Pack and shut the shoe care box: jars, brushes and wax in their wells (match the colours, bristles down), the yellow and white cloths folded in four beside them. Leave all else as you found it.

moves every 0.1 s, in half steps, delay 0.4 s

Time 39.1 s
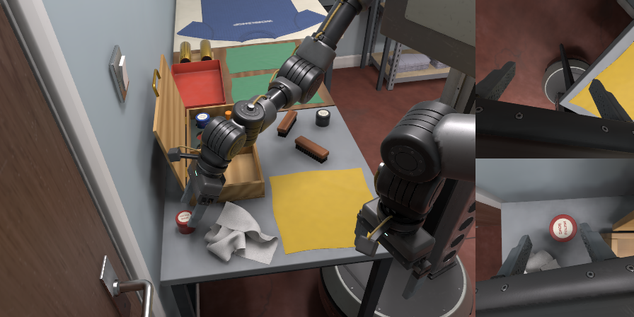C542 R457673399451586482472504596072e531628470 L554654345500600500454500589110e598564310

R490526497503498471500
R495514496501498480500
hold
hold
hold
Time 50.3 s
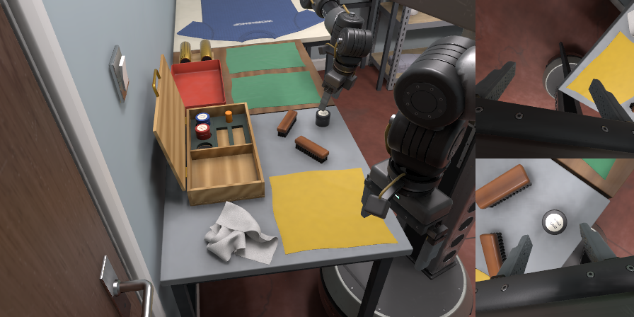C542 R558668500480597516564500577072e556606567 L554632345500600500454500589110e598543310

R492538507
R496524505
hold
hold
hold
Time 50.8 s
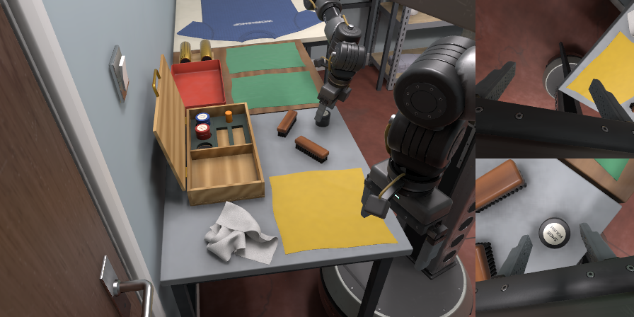C542 R556679502480597517563499578072e560607567 L554632345500600500454500589110e598543310

R498498499500500500460
R500500500500500500460
R500500500500500500460
hold
R500500500500500500460
R500500500500500500460
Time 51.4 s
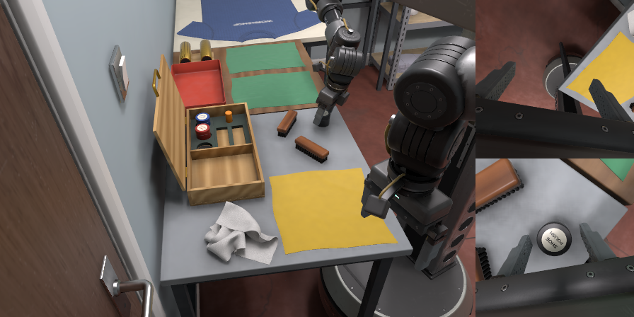C542 R555682503480597517563499578072e561608567 L554632345500600500454500589110e598543310

R500500500500500500490
R500500500500500500490
R501486498500500500490
R501460498499500502500
R496430499e465478508
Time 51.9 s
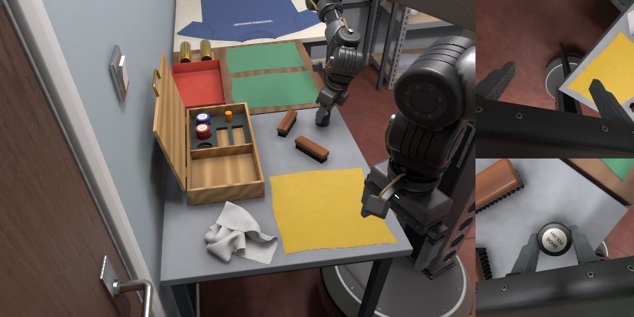C542 R555682503480597517563499578045e561608567 L554632345500600500454500589110e598543310

R488408498e470478509
R468416489
R437444480500500500500
R410474471
R397490468
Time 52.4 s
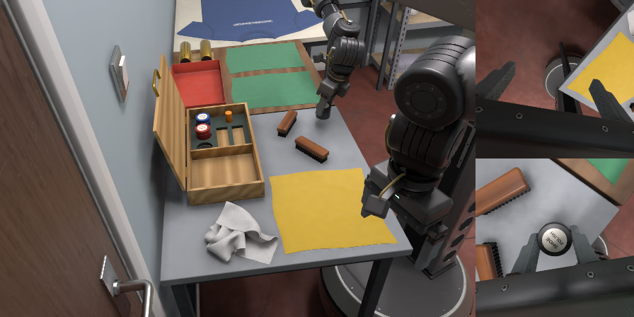C542 R554673502479597516563501578045e557605569 L554632345500600500454500589110e598543310

R394498468499500504500
R393500467
R394500468499500504500
R393500467499500504500
R393500467e473528432
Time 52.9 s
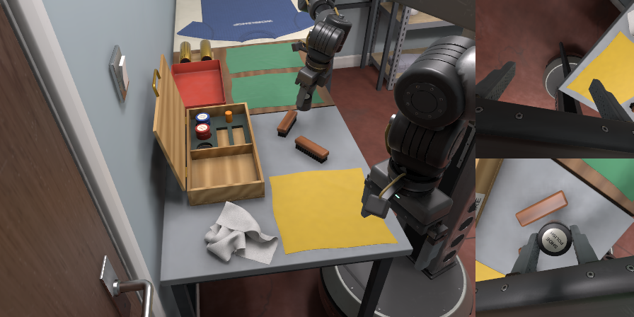C542 R536662496480597516563501578045e555608564 L554632345500600500454500589110e598543310

R394500468
R393498467
R394498468499500502500
R397498468
R397500468498500499500
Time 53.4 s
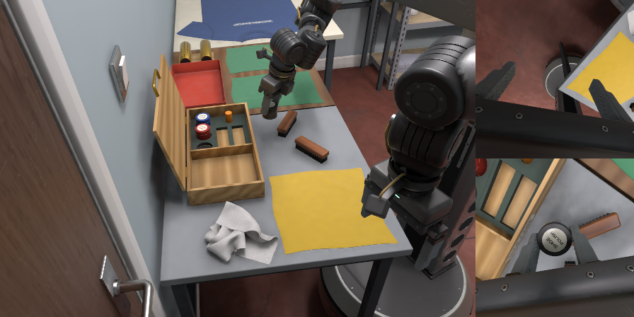C542 R509662488477596515563503578045e551617548 L554632345500600500454500589110e598543310

R394498468
R394498468
R402508469502500501500
R413522473501500498500
R438538481503500500500
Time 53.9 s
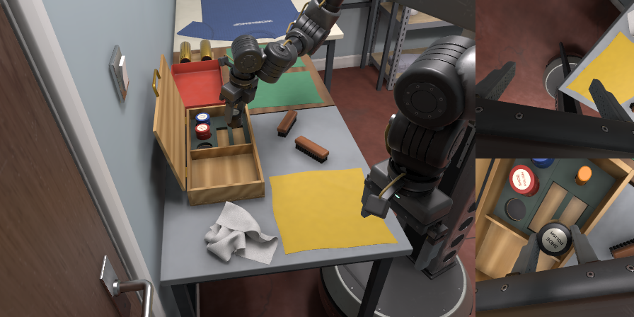C542 R482662480479597514563503577045e544622527 L554632345500600500454500589110e598543310

R468548489503500500500
R490544497504500501500
R499524502
hold
hold
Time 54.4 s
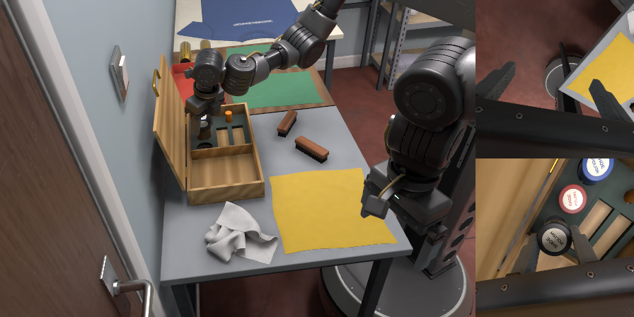C542 R461668474480597515563501577045e536620503 L554632345500600500454500589110e598543310

hold
R503514497
R503526497
R503530497
R501524498
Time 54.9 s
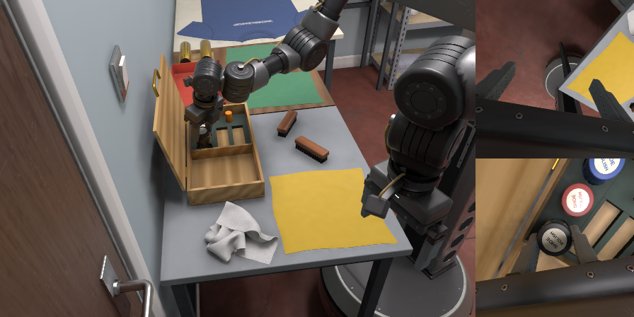C542 R461672474480597516563500577045e537620499 L554632345500600500454500589110e598543310

R500520500
R500518500
R501510498
hold
hold
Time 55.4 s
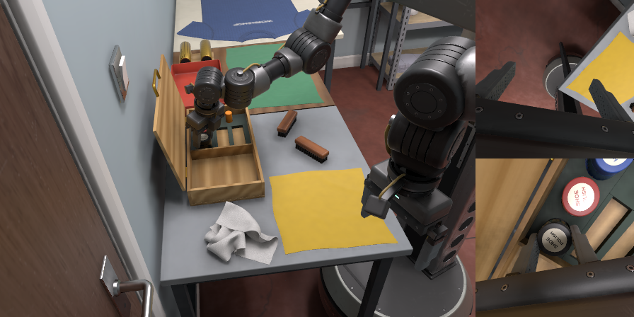C542 R461678473480597516563500577045e539620496 L554632345500600500454500589110e598543310

hold
R500502500501500498510
R500502500501500498507
hold
hold
R500484500499500502500
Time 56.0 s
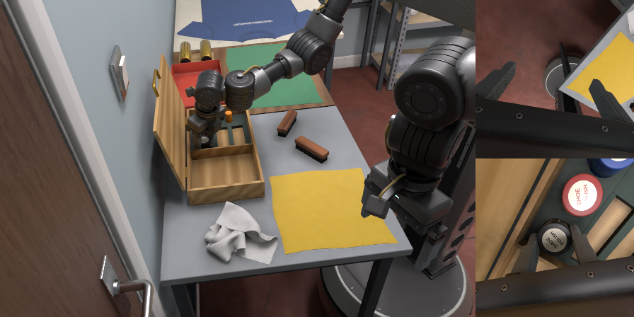C542 R461680473480597516563500577045e540621494 L554632345500600500454500589110e598543310

R500458500
R507434501499500502500
R523422500497502500500
R551436498496504499500
R582470494493506497500
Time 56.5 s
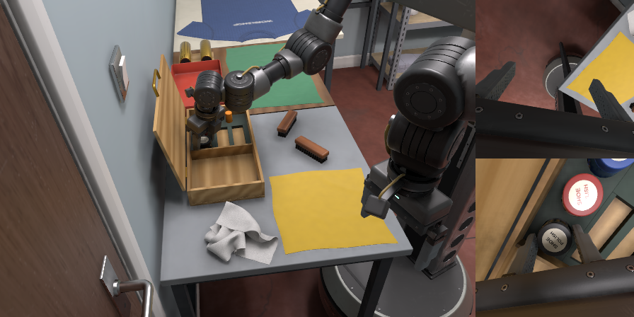C542 R461679473480597517563500577052e539620495 L554632345500600500454500589110e598543310

R603496491491506495500
R608506490488506496500
R611506490488506496500
R611508490488506496500
R607508492488506496500
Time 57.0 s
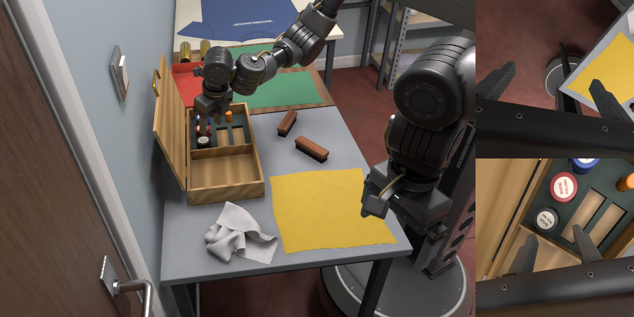C542 R470665472480597514565503576052e538621509 L554632345500600500454500589110e598543310

R607508492487506494500
R611506490488506493500e540506543
R611506490489506491500e534502541
R608506490492506491500
R608506490492506491500
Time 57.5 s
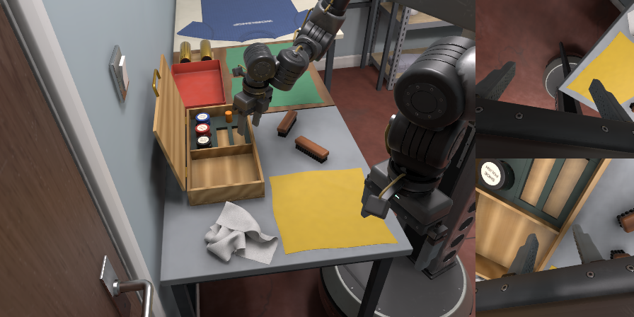C542 R498666470483598505569508572052e549625523 L554632345500600500454500589110e598543310

R598504490493506489500
R584504491495504491500
R563504495495504493500
R544502497
R525502497498502496500
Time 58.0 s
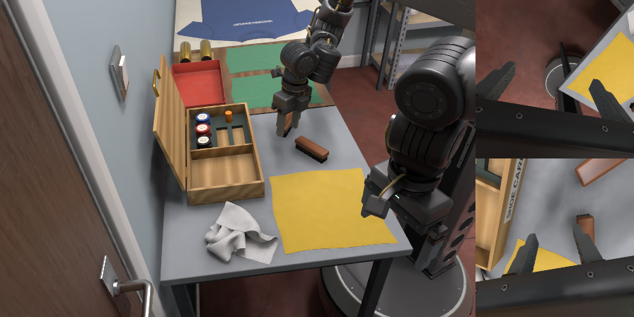C542 R526667467489599497573510568052e558625534 L554632345500600500454500589110e598543310

R510500498500500497500
R503500500
hold
hold
R500522500505500497506
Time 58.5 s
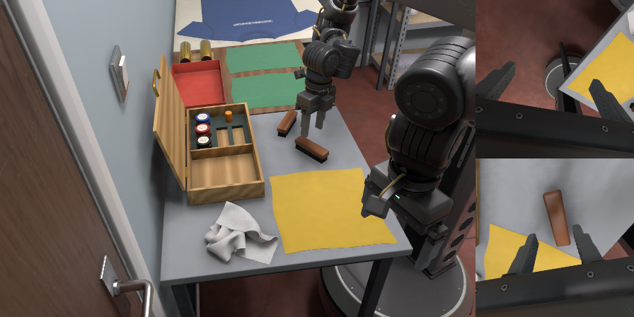C542 R541668466494600493576509565052e563626537 L554632345500600500454500589110e598543310

R500544500509500492500
R500556500510500490500
R500554500507500495500
R499548502504500498500
R499540502
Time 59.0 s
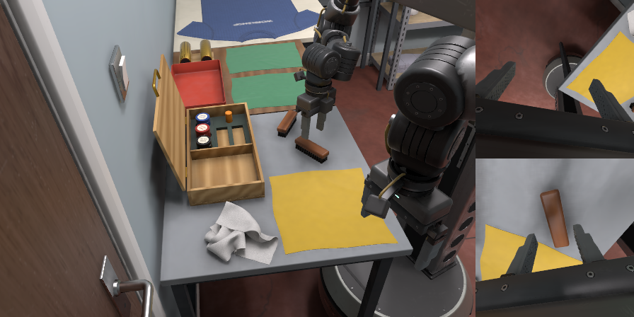C542 R541671466496600496576506565058e564626536 L554632345500600500454500589110e598543310

R500522500
R500508500
hold
hold
R500500500
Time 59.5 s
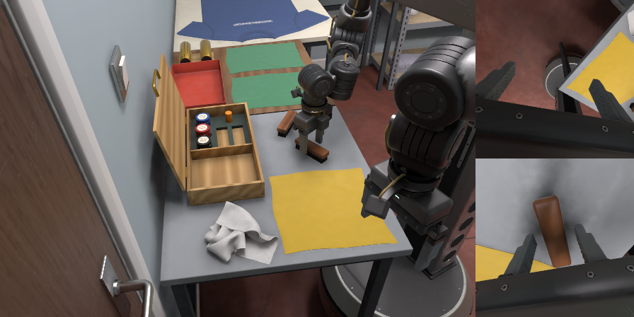C542 R541683466500600500576499565058e573630528 L554632345500600500454500589110e598543310

R500500500500500500460
R500500500500500500460
R500500500500500500460
hold
R500500500500500500460
R500500500500500500468
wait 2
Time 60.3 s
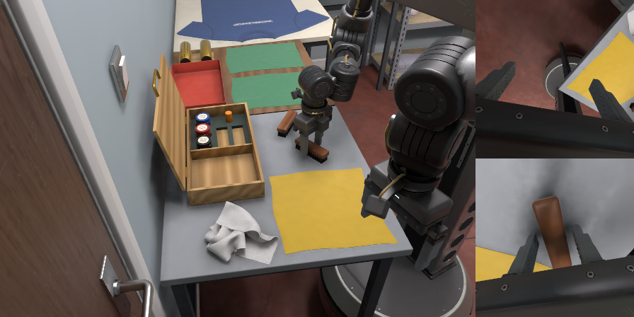C542 R541683466500600500576500565044e574630528 L554632345500600500454500589110e598543310

R500486500497500500500
R500462500492500501500
R496434502487502503500e464486538
R491410505487504507500
R464412512488510511500
R427442520493520512500
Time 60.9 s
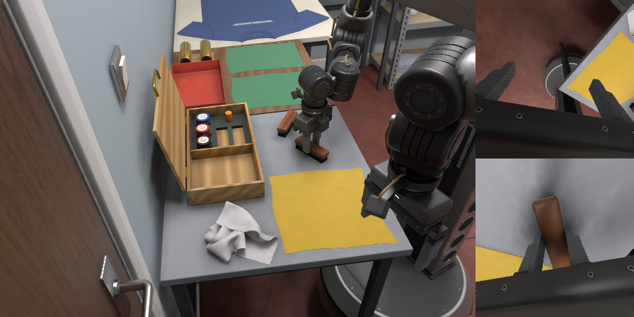C542 R541683466500600500576500565031e574630528 L554632345500600500454500589110e598543310

R397474525500528513500
R386490529507530513500
R384496529508530512500
R385498530505532509500
R385498530502532507500
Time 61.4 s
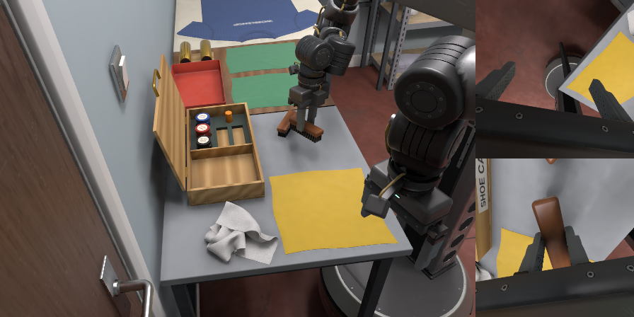C542 R533665468492599490580512559031e563626538 L554632345500600500454500589110e598543310

R385498530500530503500
R389498529498528499500
R389498529497528495500
R399510526495526493500
R420532520495522493500
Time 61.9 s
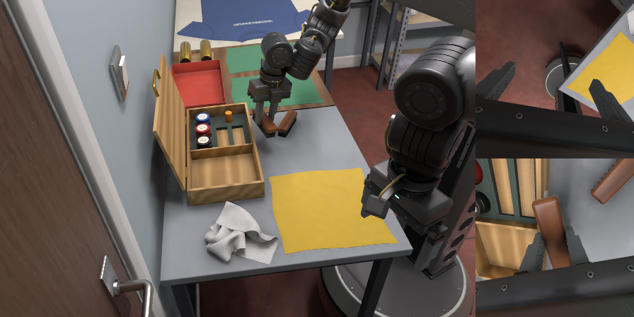C542 R504663476483598498592517536031e553624532 L554632345500600500454500589110e598543310

R449548512499514489500
R478546505504506480500
R496532502505502478500
R500514500
hold
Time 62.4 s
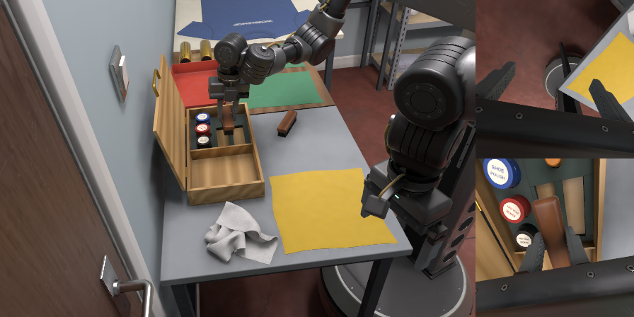C542 R478666482488599498598513513031e546625513 L554632345500600500454500589110e598543310

R500500500
hold
R502502501
R500514503
R501526506
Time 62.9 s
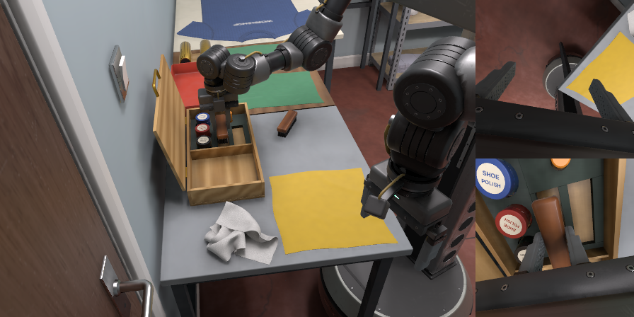C542 R475673483500600500600500510031e541623504 L554632345500600500454500589110e598543310

R500528503
R500522503501500498500
R500520500
R499518502
R500512500
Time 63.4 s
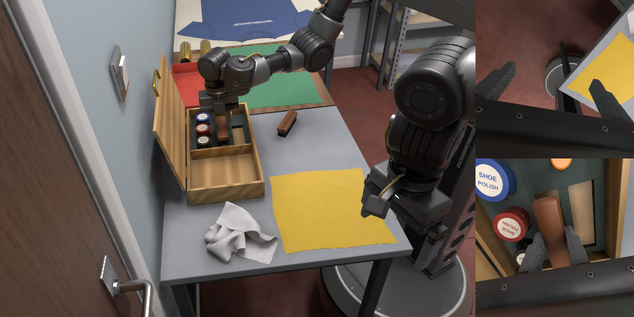C542 R475676484500600500599500510031e543623502 L554632345500600500454500589110e598543310

hold
hold
R500500500500500500510
R500500500500500500507
hold
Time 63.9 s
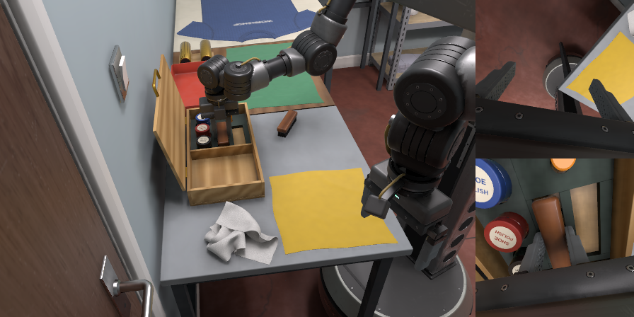C542 R475681484501600500600499510031e544623497 L554632345500600500454500589110e598543310

hold
R502496501499500502500
R502478501500500510500
R500460500499500517500
R500456500500500526500
R503462500499498533500
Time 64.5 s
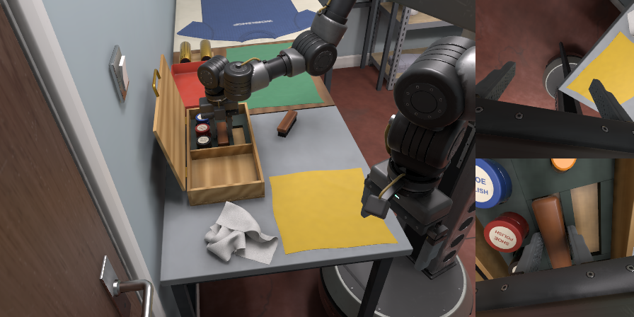C542 R475681484501600500599499510038e544623497 L554632345500600500454500589110e598543310

R504462501501494534500
R507458501502490530500
R515464504505480517500
R522476508509470502500
R526490509512466494500
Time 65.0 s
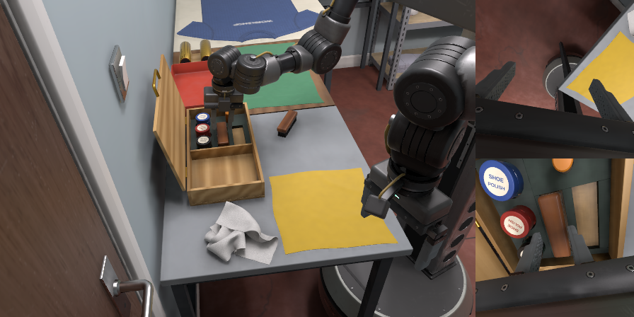C542 R475673484483599500598517511038e550626505 L554632345500600500454500589110e598543310

R526496509513464493500
R528500507512462494500
R528500507511462496500
R528500507513464497500
R526502509514464496500
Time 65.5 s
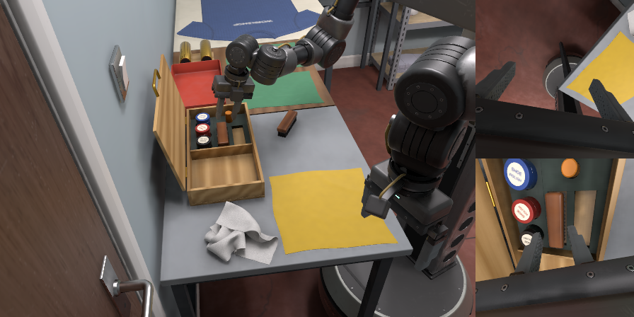C542 R479665485472596500591527530038e554627517 L554632345500600500454500589110e598543310

R526504509514464496500
R526502509513464497500
R526502509514466499500
R526500509514464499500
R528502507513464500500
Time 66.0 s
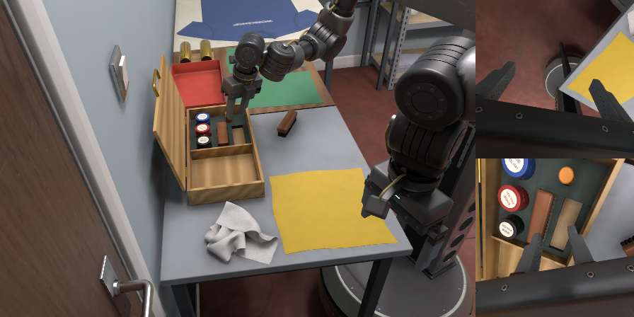C542 R486665487475597503577518561038e557627525 L554632345500600500454500589110e598543310

R528502507513464500500
R526502509513464500500
R526502509511464499500
R528502507510462500500
R528502507509462502500
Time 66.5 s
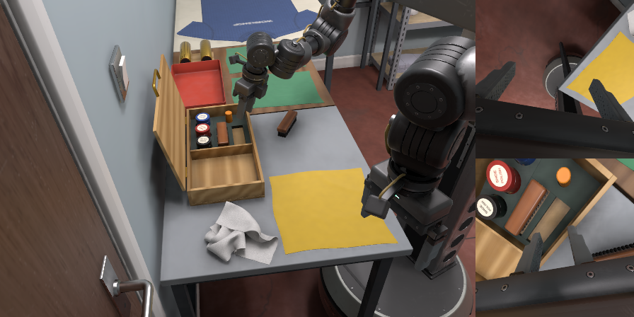C542 R493666489475597507554508584038e560626533 L554632345500600500454500589110e598543310

R526500509507462503500
R526500509506462505500
R526502509508464506500
R528504507508464506500
R528502507508462506500
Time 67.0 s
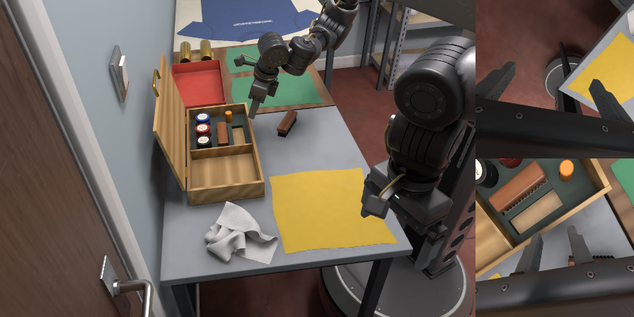C542 R500666491472596507523499597038e565625540 L554632345500600500454500589110e598543310

R528502507508462506500
R526502509509462505500
R526502509510464503500
R528502507510464500500
R526502509513464497500
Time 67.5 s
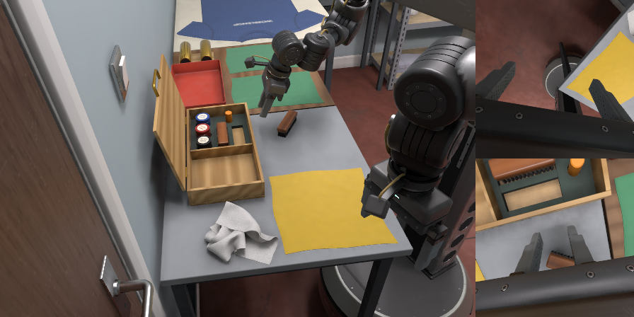C542 R507667493465594503490493599038e575625546 L554632345500600500454500589110e598543310

R528502507514464496500
R526502509514464496500
R525502507513466493500
R525502507515466491500e499492514
R525502507515466491500e496490517
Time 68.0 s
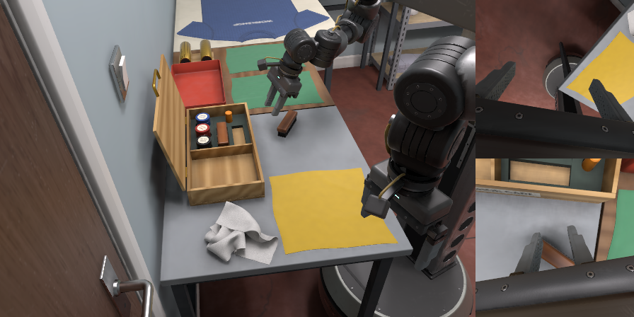C542 R514667495463593499459484590038e587624547 L554632345500600500454500589110e598543310

R526502509513466490500
R526502509513466490500
R525500507512468492500
R523502506511470493500
R519502505509474495500
